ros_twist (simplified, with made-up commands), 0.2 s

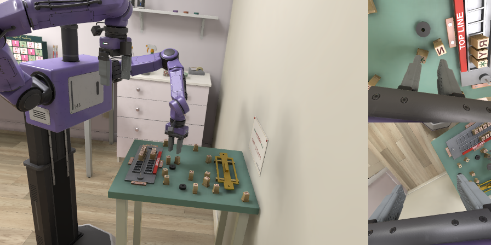R 392 -163 452, 0 0 -100, 0 100 0, 94. L 468 179 72, 0 0 -100, -100 7 0, 31. Base. Camera 906 -857 666, -34 86 -38, 91 40 10

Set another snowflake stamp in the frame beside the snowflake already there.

right_twist: {linear: {x: 0.000, y: 0.000, z: 0.000}, angular: {x: 0.00, y: 0.00, z: 0.00}}
right_gripper: {position: 0.094}
left_twist: {linear: {x: 0.038, y: 0.027, z: -0.016}, angular: {x: 0.00, y: 0.01, z: -0.18}}
left_gripper: {position: 0.031}
cmd_vel: {linear: {x: 0.000, y: 0.000}, angular: {z: 0.00}}
